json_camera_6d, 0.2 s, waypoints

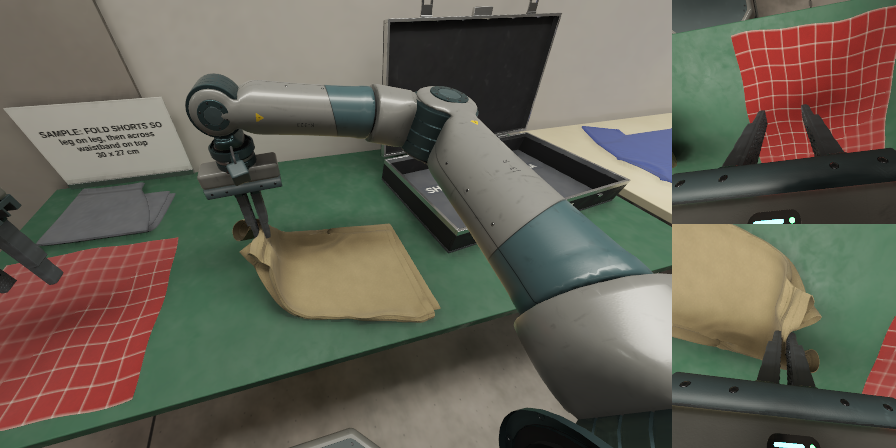R -158 16 546, 5 72 69, -97 20 -15, 9. L -490 87 405, 0 73 68, -97 16 -18, 54. Base. Head -14 43. Camera 523, 0 -73 -68
{"right": {"position": [-0.158, 0.016, 0.546], "rotation": [0.248, 0.664, -0.706, -0.968, 0.204, -0.148], "gripper": 0.009}, "left": {"position": [-0.490, 0.087, 0.405], "rotation": [0.244, 0.663, -0.707, -0.970, 0.164, -0.180], "gripper": 0.054}, "base": [0.000, 0.000, 0.000], "head": [-0.252, 0.750]}

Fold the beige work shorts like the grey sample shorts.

{"right": {"position": [-0.125, -0.012, 0.532], "rotation": [0.248, 0.662, -0.707, -0.969, 0.158, -0.191], "gripper": 0.005}, "left": {"position": [-0.489, 0.087, 0.405], "rotation": [0.244, 0.663, -0.707, -0.970, 0.164, -0.180], "gripper": 0.054}, "base": [0.000, 0.000, 0.000], "head": [-0.252, 0.750]}
